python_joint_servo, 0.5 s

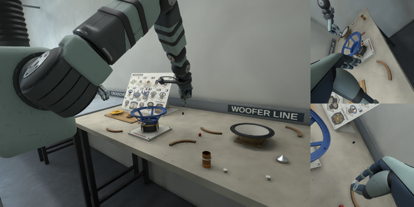R joints 134 10 21 93 8 -4 -26, 610 -109 152, 5 2 -100, 92 39 5, 2, tips 14 28 104, 13 47 105, 6 37 53, -8 36 47. L joints 155 75 32 109 57 -37 -118, 412 320 173, 1 0 -100, -34 94 -1, 81, tips 13 18 100, 17 -93 103, 3 -97 101, -11 -97 98. Torso joints 741. Base. Camera -46 -558 351, 70 68 -23, 68 -73 -7
right.servo_j([2.334, 0.180, 0.370, 1.632, 0.139, -0.079, -0.454])
right.gripper.move(0.002)
right.move_thumb(0.014, 0.028, 0.104)
right.move_index(0.013, 0.047, 0.105)
right.move_middle(0.006, 0.037, 0.053)
right.move_ring(-0.008, 0.036, 0.047)
left.servo_j([2.704, 1.309, 0.559, 1.909, 0.998, -0.644, -2.065])
left.gripper.move(0.081)
left.move_thumb(0.013, 0.018, 0.100)
left.move_index(0.017, -0.093, 0.103)
left.move_middle(0.003, -0.097, 0.101)
left.move_ring(-0.011, -0.097, 0.098)
torso.move(0.741)
base.move(0.000, 0.000, 0.000)

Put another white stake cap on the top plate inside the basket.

right.servo_j([2.340, 0.064, 0.472, 1.660, 0.064, -0.099, -0.522])
right.gripper.move(0.000)
right.move_thumb(0.015, 0.042, 0.100)
right.move_index(0.016, 0.033, 0.100)
right.move_middle(0.006, 0.037, 0.052)
right.move_ring(-0.008, 0.035, 0.047)
left.servo_j([2.702, 1.307, 0.560, 1.909, 0.996, -0.644, -2.064])
left.move_thumb(0.012, 0.017, 0.100)
left.move_index(0.018, -0.097, 0.100)
left.move_middle(0.003, -0.096, 0.101)
left.move_ring(-0.011, -0.098, 0.098)
